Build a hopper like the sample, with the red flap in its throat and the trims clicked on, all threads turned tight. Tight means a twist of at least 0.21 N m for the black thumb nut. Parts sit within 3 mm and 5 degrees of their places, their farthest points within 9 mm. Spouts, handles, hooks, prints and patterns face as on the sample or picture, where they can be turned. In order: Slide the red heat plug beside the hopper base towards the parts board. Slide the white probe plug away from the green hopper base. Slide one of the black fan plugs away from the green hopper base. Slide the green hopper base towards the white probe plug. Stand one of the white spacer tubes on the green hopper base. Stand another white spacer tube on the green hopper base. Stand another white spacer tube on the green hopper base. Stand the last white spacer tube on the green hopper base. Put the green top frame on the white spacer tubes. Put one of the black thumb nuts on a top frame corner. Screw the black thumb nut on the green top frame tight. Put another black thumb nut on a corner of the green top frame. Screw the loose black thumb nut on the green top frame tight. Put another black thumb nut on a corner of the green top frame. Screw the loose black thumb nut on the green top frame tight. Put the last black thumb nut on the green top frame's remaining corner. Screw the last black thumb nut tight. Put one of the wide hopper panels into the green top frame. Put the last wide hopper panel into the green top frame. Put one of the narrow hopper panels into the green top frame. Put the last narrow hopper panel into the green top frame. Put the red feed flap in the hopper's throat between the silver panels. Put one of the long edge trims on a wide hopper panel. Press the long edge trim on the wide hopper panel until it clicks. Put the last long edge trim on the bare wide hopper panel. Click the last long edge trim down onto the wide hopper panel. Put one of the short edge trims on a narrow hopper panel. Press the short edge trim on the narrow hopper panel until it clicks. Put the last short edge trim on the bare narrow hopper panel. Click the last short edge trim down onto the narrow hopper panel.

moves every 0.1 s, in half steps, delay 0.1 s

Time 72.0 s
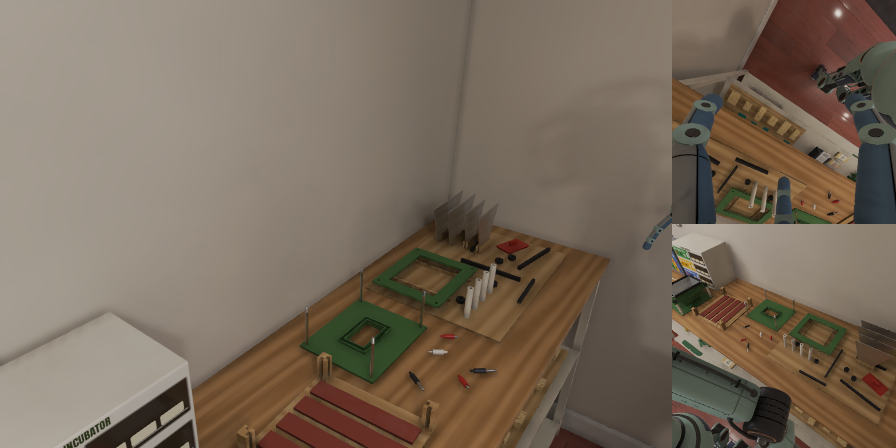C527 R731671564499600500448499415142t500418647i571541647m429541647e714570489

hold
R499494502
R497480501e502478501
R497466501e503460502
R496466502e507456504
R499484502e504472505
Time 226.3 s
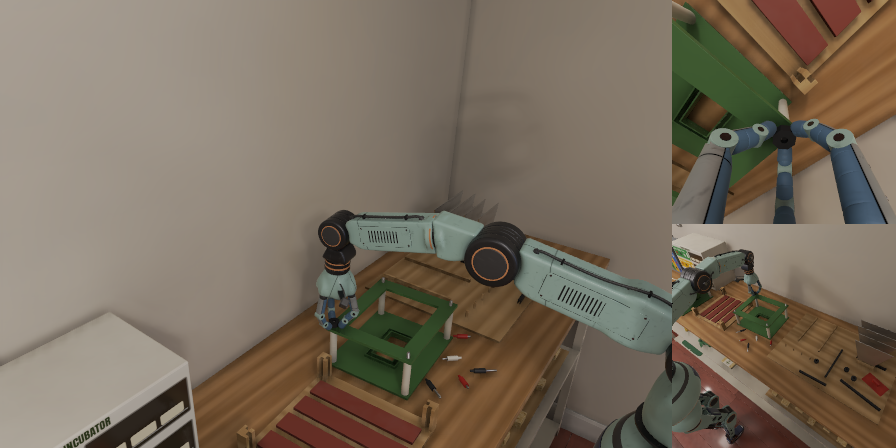C527 R502702516497600501414497551021t500482646i516508646m484511646e579629473

R501500503497608501500i485494493m511489493
R501500503497610501500
R501500503496610503500
R501500503496608503500i484494492
R502500501496606503500
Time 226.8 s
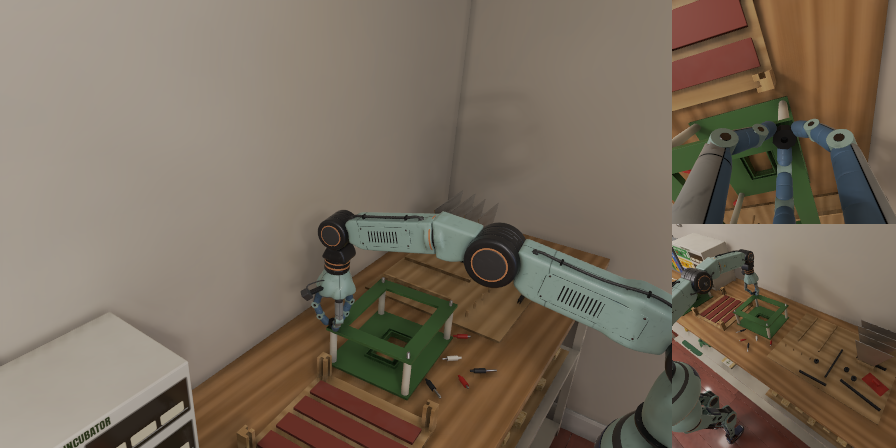C527 R502702516497600500499500600021t500482646i516509647m484510646e579630473

R502500501497610501500
R504500502497610501500
R504500502497610501500
R502500501496608503500
R502500501496610503500
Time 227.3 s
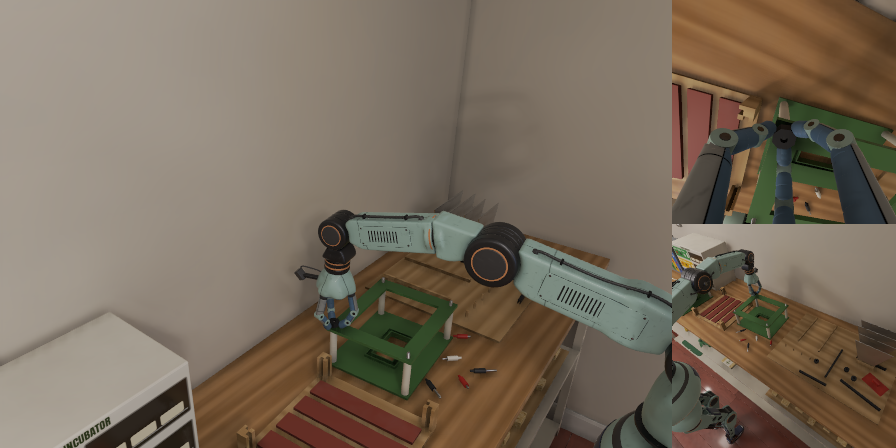C527 R502702516496600500585503552021t500481646i516509647m483510646e579630473

R503500499497610501500
R503500499497608501500
R503500499497582501500
R501500498499542502500
R501500498500512500500
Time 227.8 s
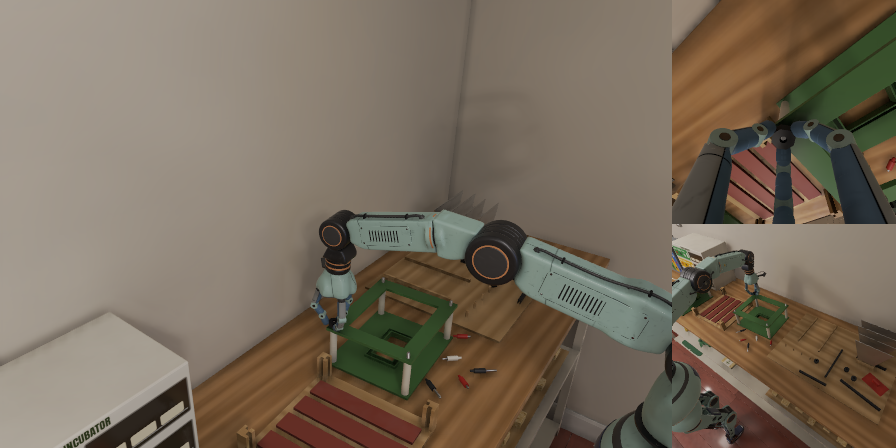C527 R502702516496600501597504476021t500481647i515509646m483509646e580628473

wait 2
Rt500506498i493496497m506496497
Rt500499500i500499500m501500500
Rt500498500i502501500m498501500
Rt500496500i503502500m496502500
R500500500i503503500m496502500
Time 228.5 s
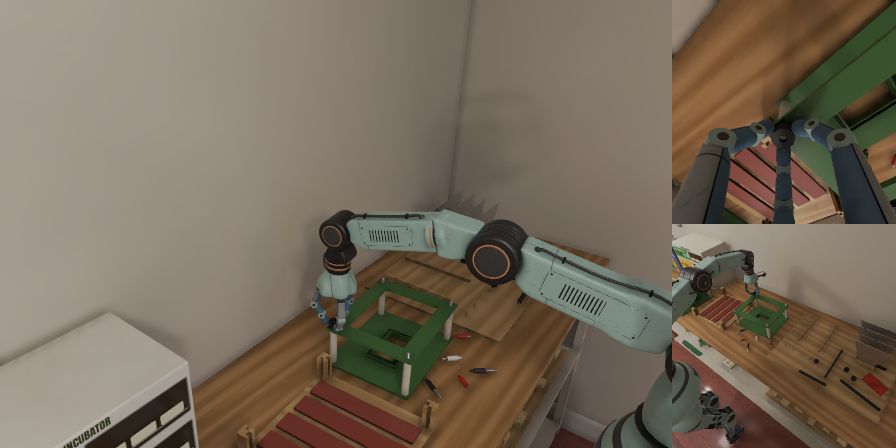C527 R502702516496600501597504475027t500478647i518509647m481510646e580629473

Rt500497500i502502500m498501500
Ri503502499
Rm500501500
R500500500500474500500i502501500
R500500500503432499500
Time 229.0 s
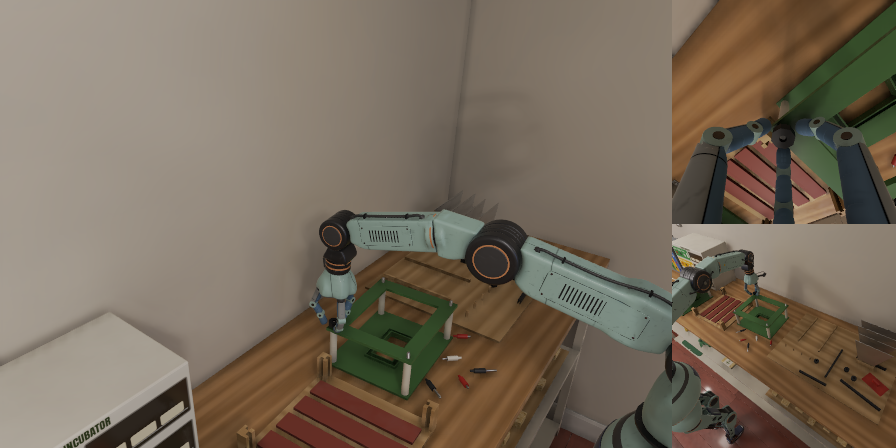C527 R502702516496600501598504483033t500475647i521512646m479512646e580629473

R500500500504402497500
R500500500504392497500
R499500502503392499500
R500500500503392499500
R500500500504392497500
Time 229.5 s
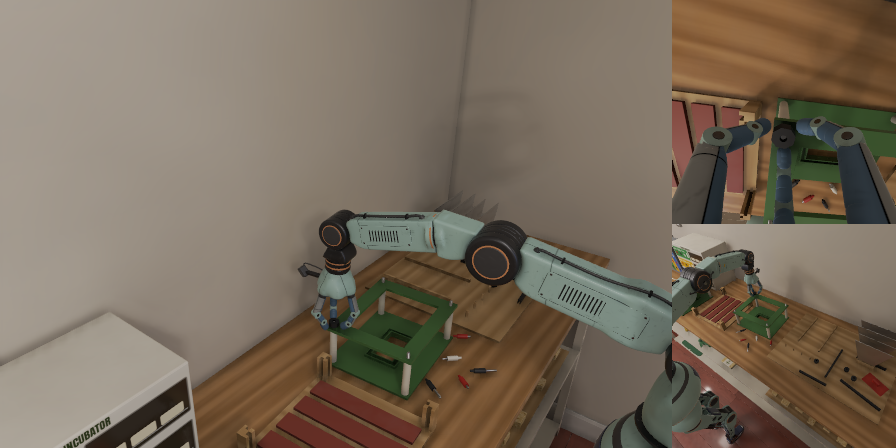C527 R502702516496600501569502573034t500475647i522512646m479512646e580629473

R500500500504392497500
R500502500504390497500
R500500500503392499500
R500500500503394499500
R500500500504392497500
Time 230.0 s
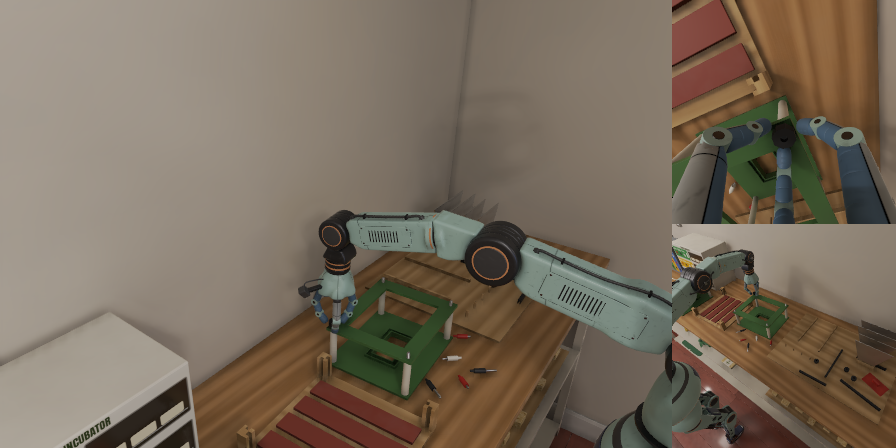C527 R502702516496600501474498596034t500475647i522512646m479512646e579629473

R500500500504390497500
R500500500504390497500
R500498500504392497500
R500500500504392497500
R500500500504392497500
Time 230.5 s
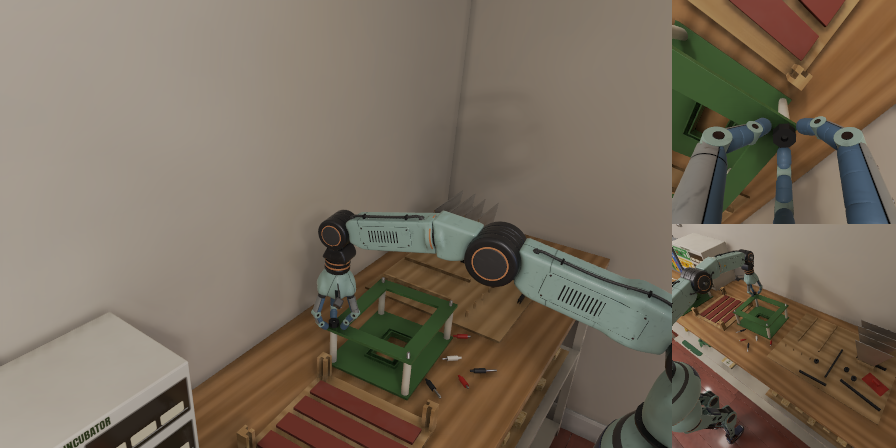C527 R502702516497600501404497526034t500475647i522512646m479512646e579630473

R500500500504392497500
R500500500503394499500
R500500500503392499500
R500500500504392497500
R500500500504390497500
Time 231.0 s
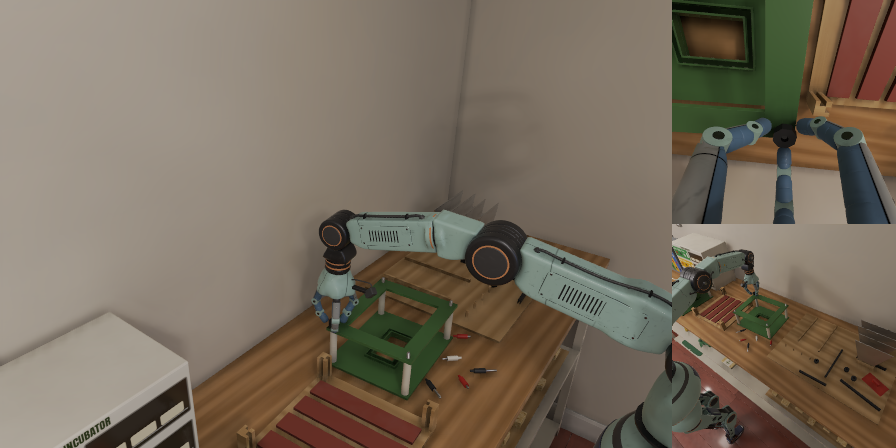C527 R502702516497600501427498431034t500475647i522512646m479512646e579629473

R500500500504390497500
R500500500504392497500
R500500500504390497500
R500500500503392499500
R500500500503394499500
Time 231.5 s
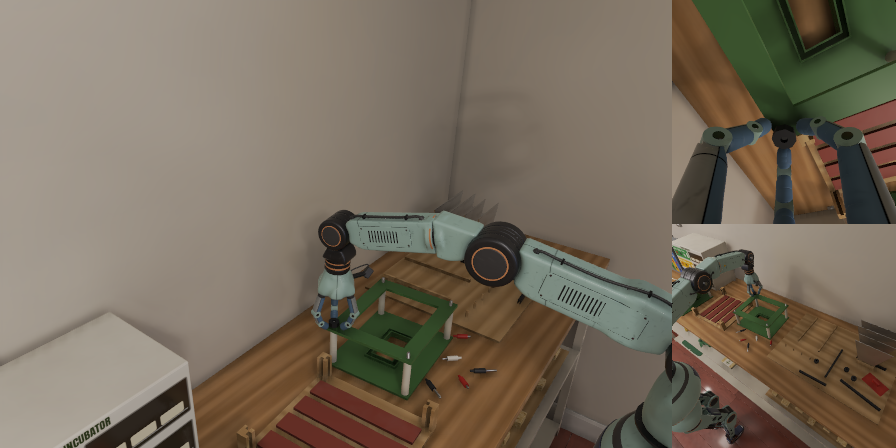C527 R502702516497600501522502402034t500475647i522512646m479512646e579629473

R500500500504392497500
R500500500503416499500
R500500500502460501500
hold
hold
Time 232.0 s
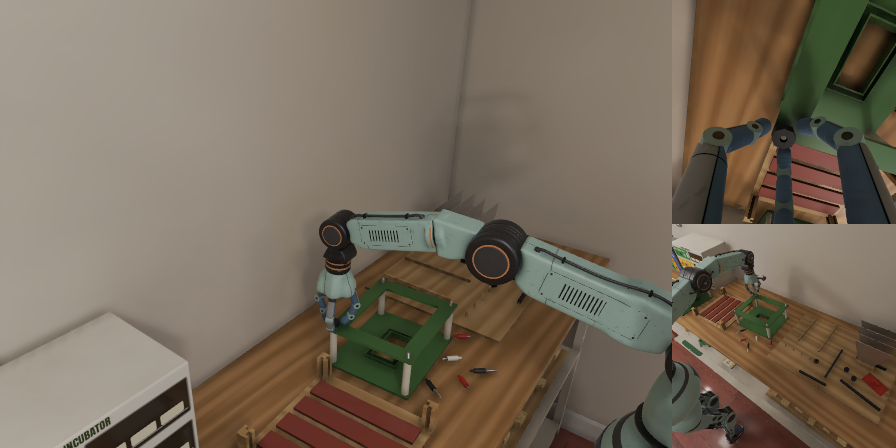C527 R502702516496600501573503431034t500475647i522512646m479512646e580628473

hold
Rt500506499i496498500m503498500
hold
Rt500506500i496498500m503498501
Rt500505500i496498500m503498500
Rt500499500i496498500m499500500
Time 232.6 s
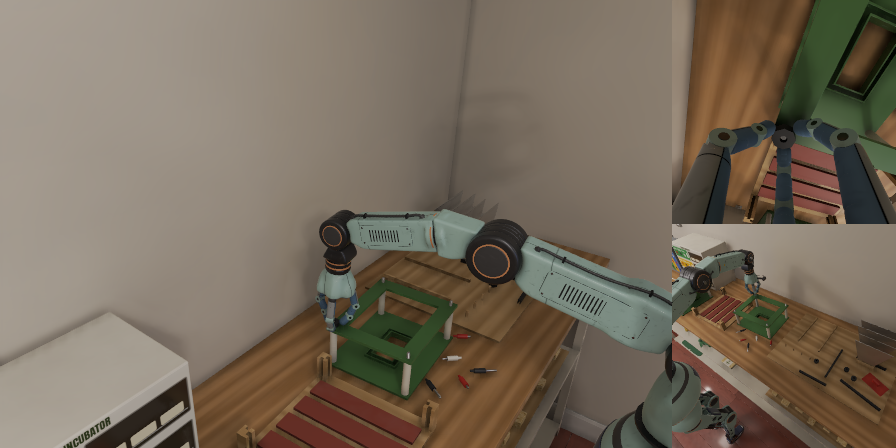C527 R502702516496600501572504431024t500481647i517510647m481511647e580628473

Rt500501500i499499500m501499500
Rt500506497i495497497m507496497
Rt500510496i491495495m512494495
R500502500498524499500t500508497i492495496m509495496
R500500500497568501500t500509497i492495496m510494496
R500500500497598501500i491495496m509493496
R500500500497606501500t500509496i490495495m509492495
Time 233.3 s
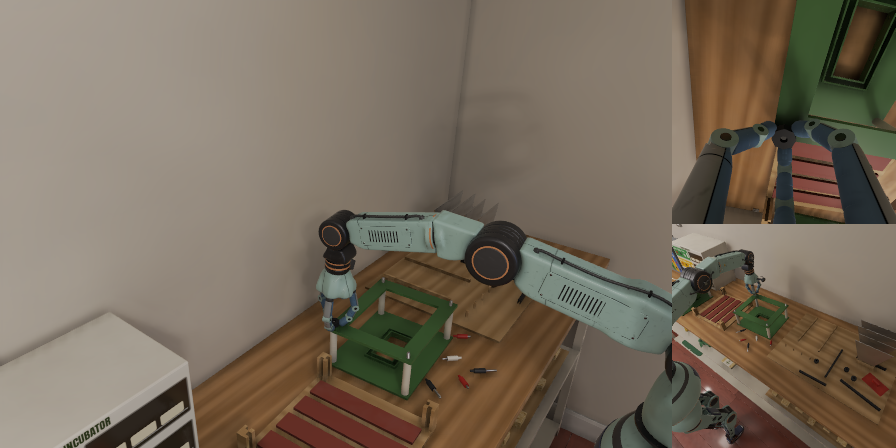C527 R502702516496600501545502411022t500482647i516509646m483511647e579629473

R500500500496608503500t500510496i489494495m511491494
R500500500496610503500t500511495i488493494m512490493
R500500500497610501500i487492493m513490493
R500500500497610501500
R500500500496610503500
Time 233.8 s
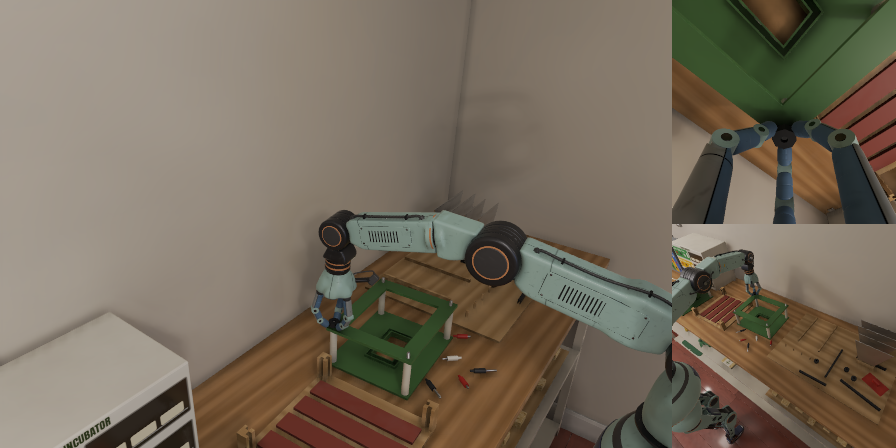C527 R502702516497600501447500415022t500482647i516509646m483511647e579630473

R500500500496608503500
R500500500496608503500
R500500500496610503500
R500500500496608503500
R499500502496608503500
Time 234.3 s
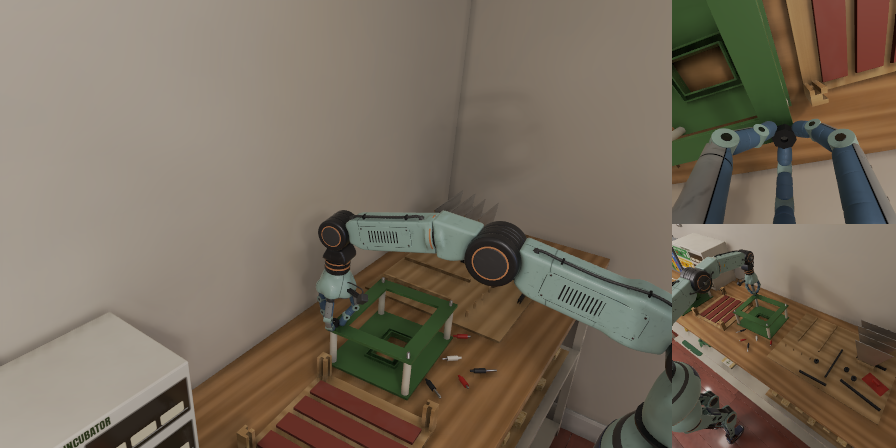C527 R502702516497600501400497491022t500482646i516509646m483511647e579629473

R499500502496610503500
R500500500496608503500
R500500500496610503500i486493493m511489493
R499500502496608503500
R499500502496608503500
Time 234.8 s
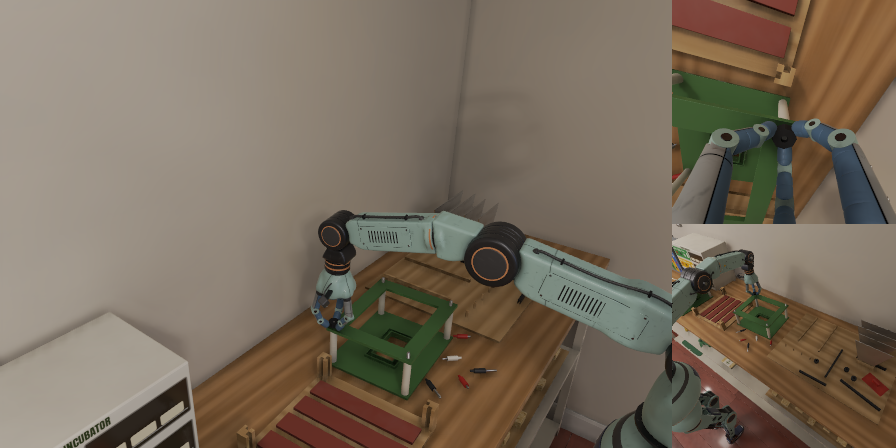C527 R502702516497600501450498587022t500482646i516509646m483510646e579630473

R502500501496608503500
R502500501497608501500
R500500500497608501500
R500500500496608503500
R502500501496608503500
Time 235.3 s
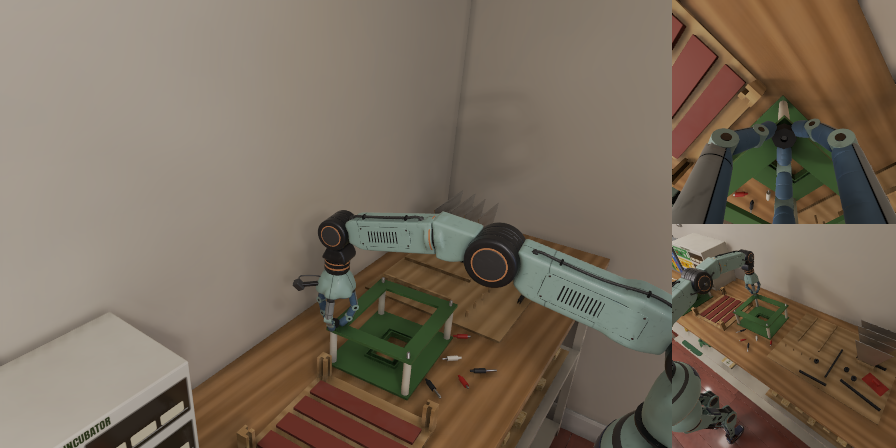C527 R502702516497600500548501588022t500482647i516509646m483510646e579630473

R502500501497610501500
R500500500497608501500
R500500500497608501500
R500500500496610503500
R500500500499584502500
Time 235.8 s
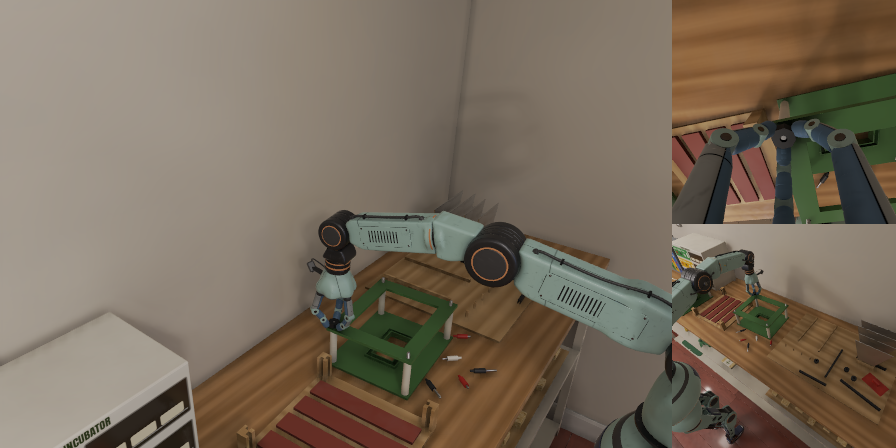C527 R502702516497600500600503504021t500482647i516509646m483509646e579630473

R500500500500540500500
R500500500500510500500
hold
hold
Rt500506498i494496497m506495497
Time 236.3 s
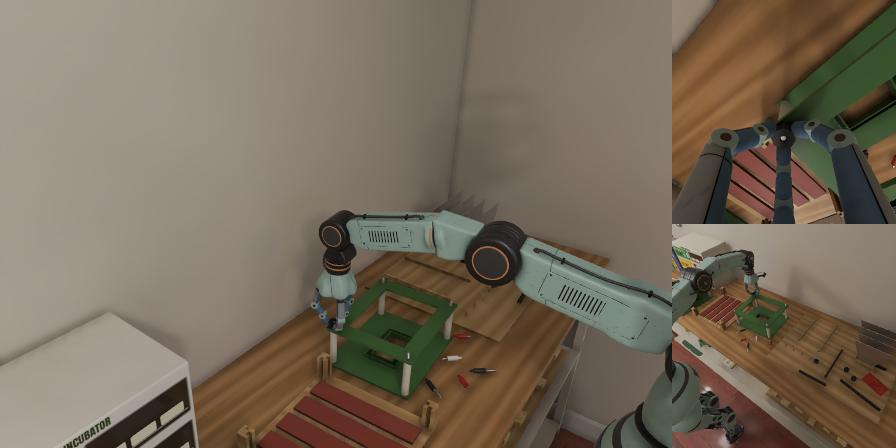C527 R502702516497600501597504476023t500481647i516510646m482510647e579629473

Rt500499500i500499500m501500500
Rt500498500i502501500m498501500
Rt500496500i503502500m497502500
Rt500495500i504503500m496502500
Ri504502500
Rm499501500
hold
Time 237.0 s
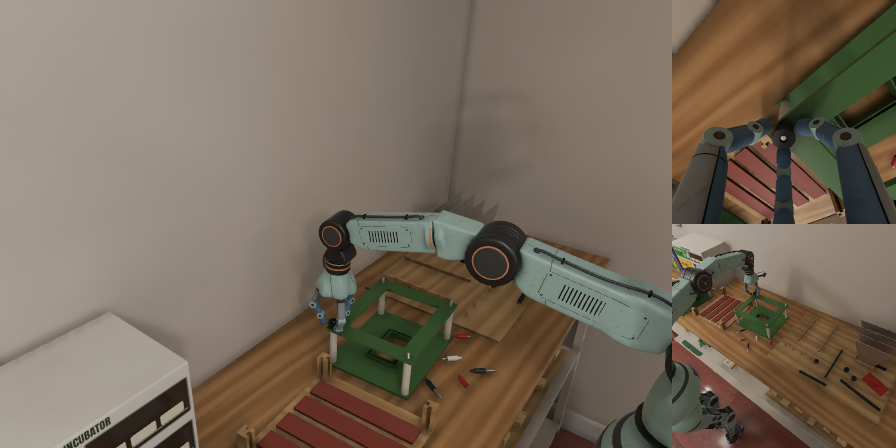C527 R502702516497600501597504476034t500475647i521512647m478512647e579629473

R500500500500476500500
R500500500503434499500
R500500500504404497500
R501500498504394497500
R500500500503392499500
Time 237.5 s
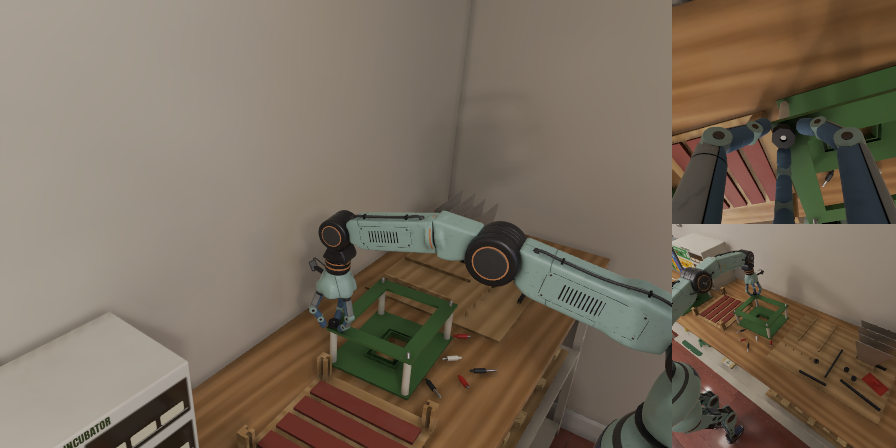C527 R502702516497600501592502538034t500475647i522512647m478512647e579629473

R500498500503396499500
R502500501504394497500
R500500500504394497500
R500502500503394499500
R500502500503396499500
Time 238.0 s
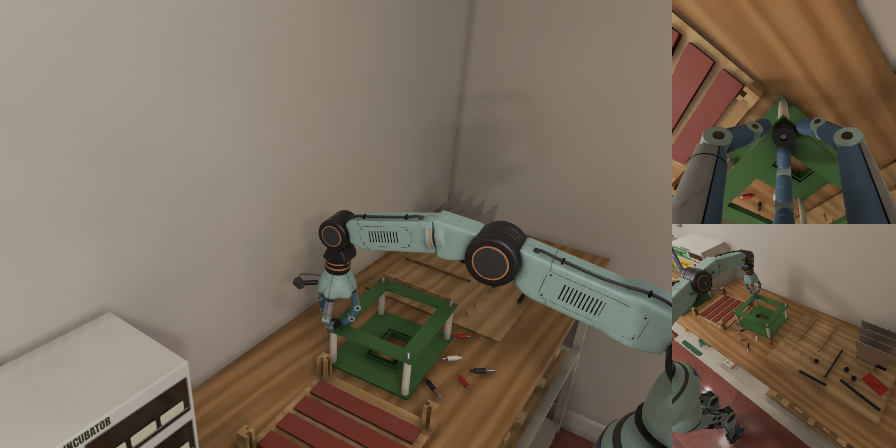C527 R502702516497600501518500598034t500475647i522512647m478512647e579629473

R500500500504394497500
R500500500504394497500
R500500500504394497500
R500500500504392497500
R500500500504394497500
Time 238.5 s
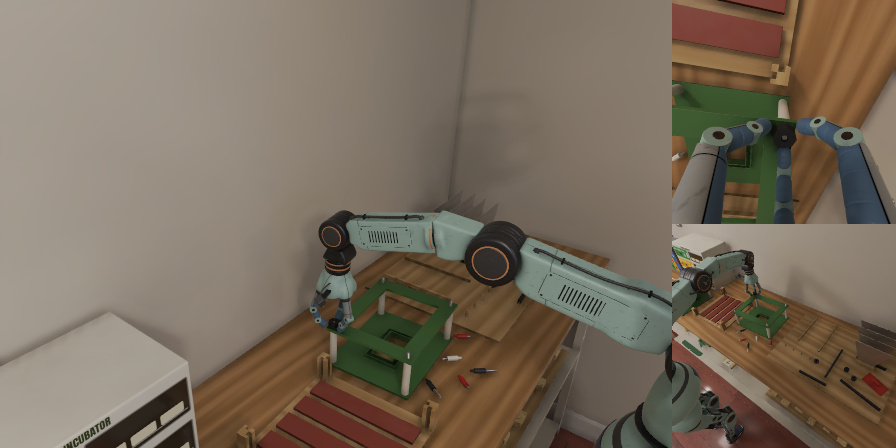C527 R502702516497600501427497568034t500475647i522512647m478512647e579629473

R500500500502394496500
R500500500501396498500
R500500500503394499500
R500498500504394497500
R500500500504396497500
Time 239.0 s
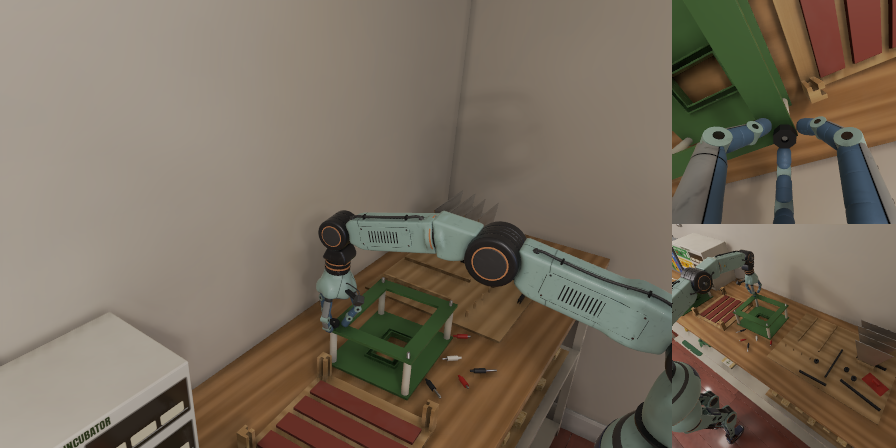C527 R502702516497600501404498473034t500475647i522512647m478512647e579630473

R500502500503396499500
R500498500503394499500
R500498500504392497500
R500500500504392497500
R500502500503418499500
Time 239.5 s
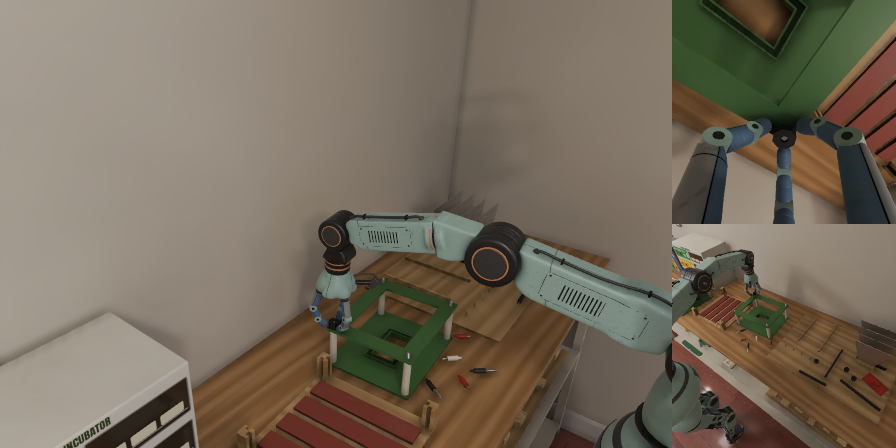C527 R502702516497600501471500404034t500475647i522512647m478512647e579630473

R500500500502460501500
hold
hold
Rt500506500i496498500m504497500
hold
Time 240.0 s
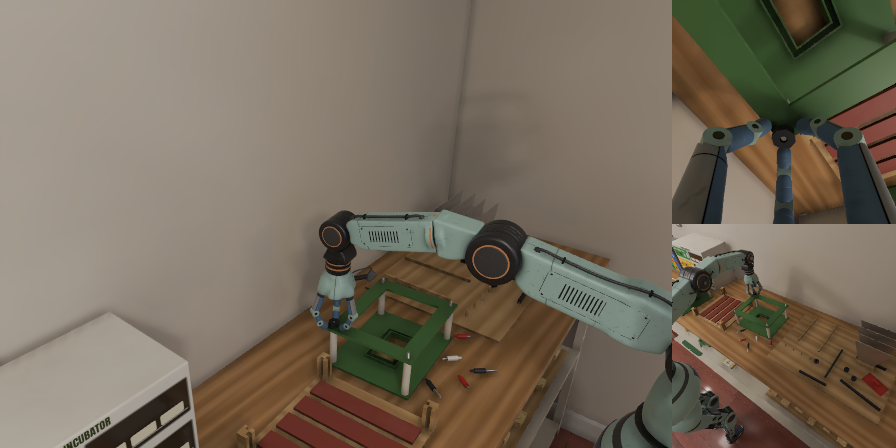C527 R502702516497600501488501401032t500476647i521512647m479512647e579629473

Rt500506499i496498500m504497500
Rt500506500i496497500m505498500
Rt500501500i496497500m501500500
Rt500503498i496498498m505497498
Rt500509495i489494494m512493494
Rt500512494i487492492m515491492
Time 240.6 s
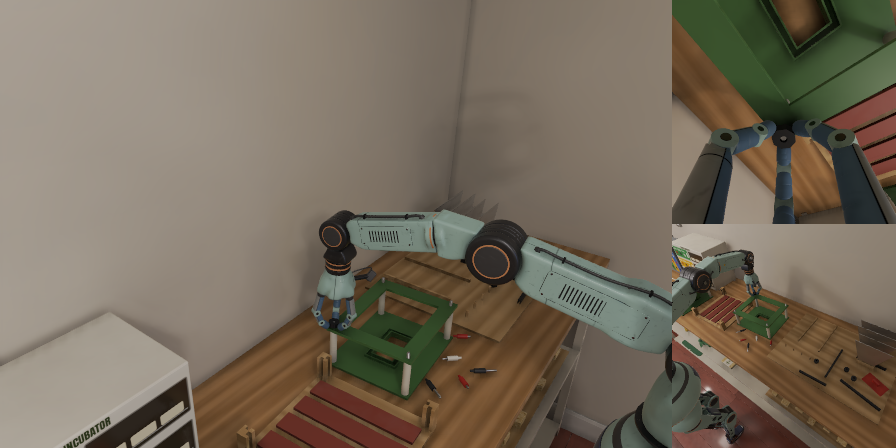C527 R502702516497600501488501401023t500481647i517510647m483510647e579629473

R500500500500508500500
R500500500498542499500
R500500500497580501500i487493493
R500500500496598503500t500512495m514491492
R500498500496604503500i485492492m514490491
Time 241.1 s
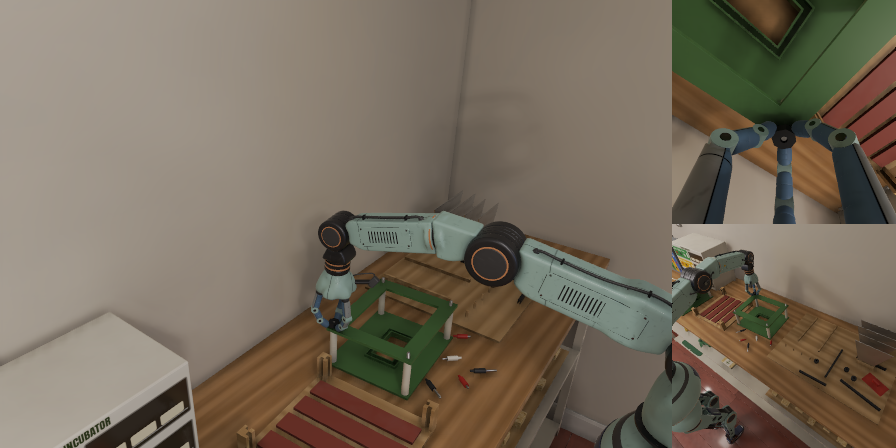C527 R502702516497600501441499419021t500482646i517509646m484510646e579629473

R500500500497602501500t500514494i483491491m516488491
R500500500497602501500t500515493i482490490m517487489
R502498501496602503500
R502498501496602503500
R500500500497602501500
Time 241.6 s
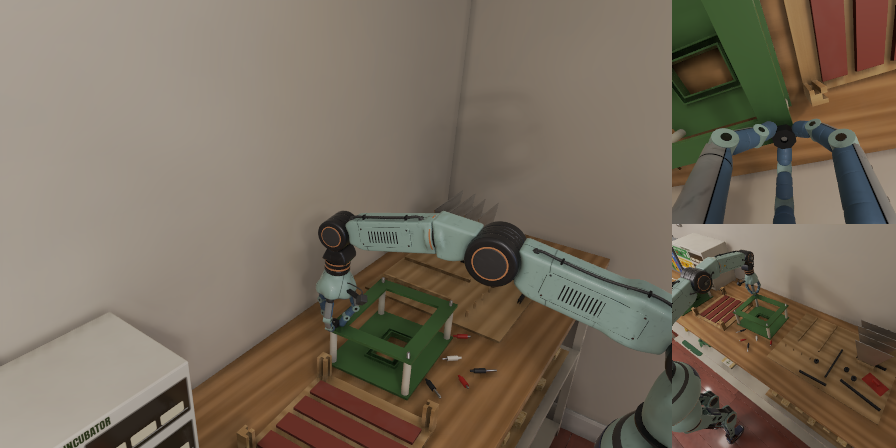C527 R502702516497600501400497503021t500483646i517510646m484510646e579629473

R500500500497602501500
R502498501496602503500
R502498501496602503500
R502498501496602503500
R500498500496602503500
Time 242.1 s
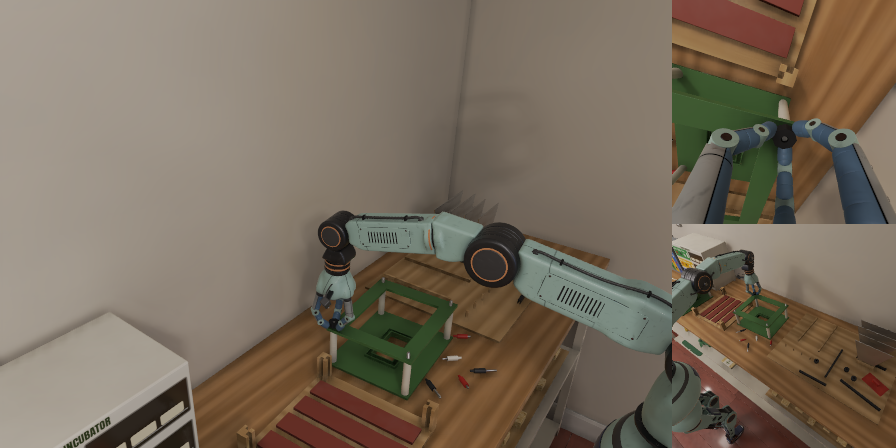C527 R502702516497600500445498584021t500483646i517510646m485511646e579630473

R500498500497602501500
R500498500497602501500i481490489m515485490
R500498500498602504500
R502498501498598504500i480492489m514484490
R500498500497584501500
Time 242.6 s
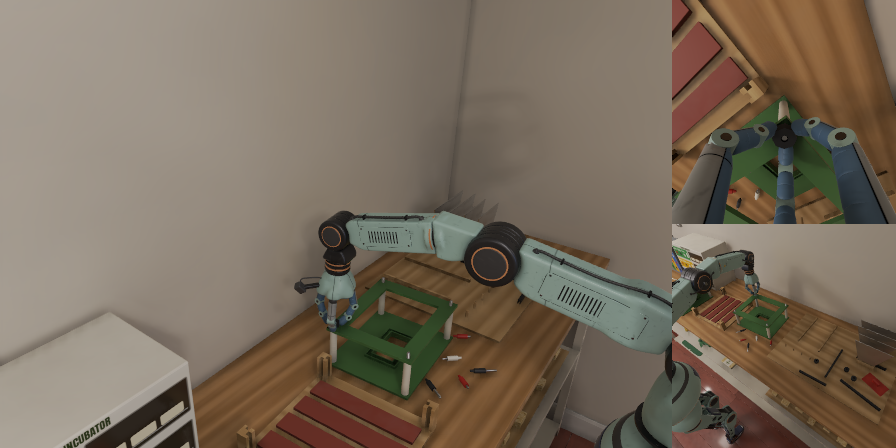C527 R503702516497600500536501593021t500482646i518507646m486511646e579629473

R499498502497566501500i478494489m512483491
R499498502499558502500
R499498502499552502500i477496489m511482491
R499498502500534500500
Ri476498488
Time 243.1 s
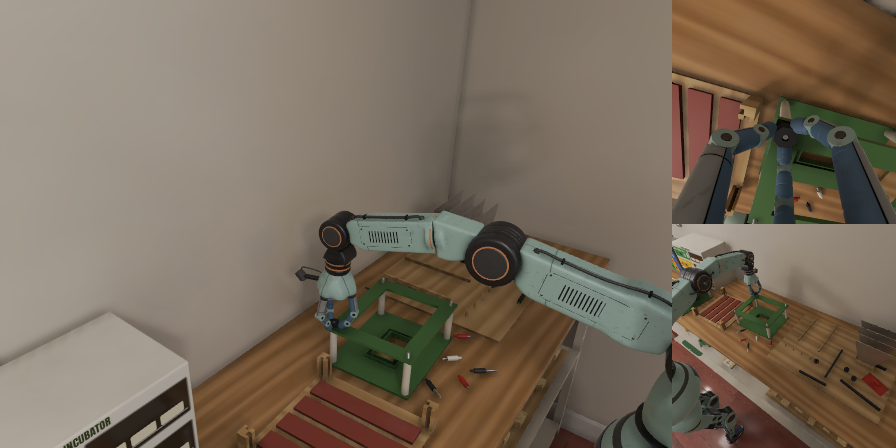C527 R502702516497600500576502565020t500483646i520506646m485508645e579630473

hold
Rt501514493i475499489
R500498504502506501500
R500498504499528502500t501514493m511486492
R500498504499552502500t501514493i474500488
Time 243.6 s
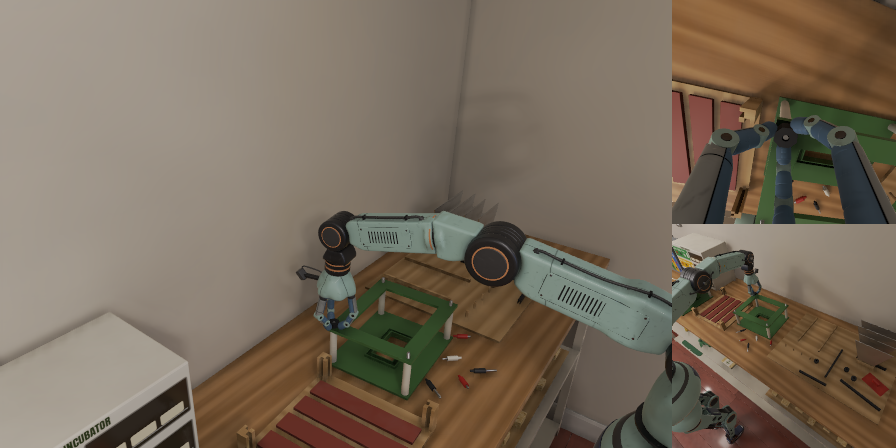C527 R502702515497600500581503558020t500483646i520506646m485508645e579629473

R502498505499560502500
R502498505499556502500
R503500504500534500500t501515492i474502488m512483490
hold
Rt501514493i476504490m513481490
